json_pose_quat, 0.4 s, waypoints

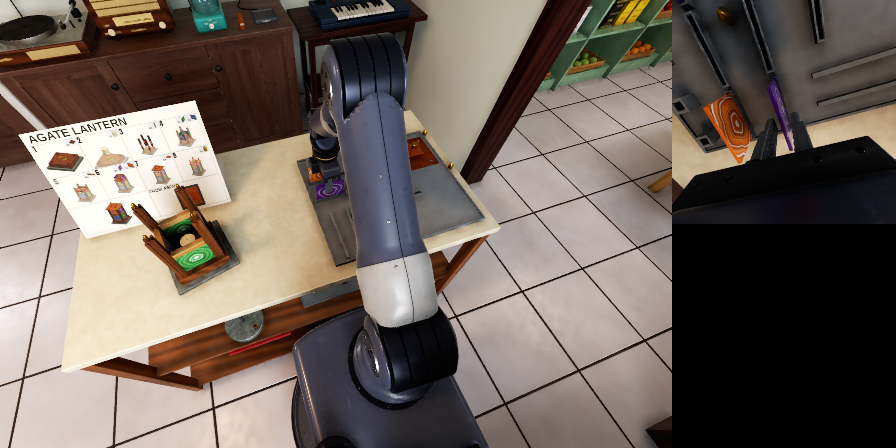R 568 -36 74, -2 0 -100, -100 0 2, 22. Base. Camera 8 130 757, 52 -18 -84, -33 -94 0
{"arm": {"position": [0.568, -0.036, 0.074], "rotation": [0.004, 0.707, -0.707, -0.007], "gripper": 0.022}, "base": [0.000, 0.000, 0.000]}

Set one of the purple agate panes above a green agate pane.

{"arm": {"gripper": 0.000}}
